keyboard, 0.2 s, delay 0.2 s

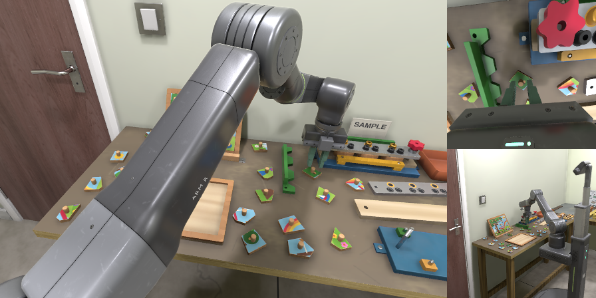R 292 486 588, 0 100 0, 99 0 -16, 23. Base. Camera 1331, 1 60 80, 100 -2 0

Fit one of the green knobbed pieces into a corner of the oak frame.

> a1 f5
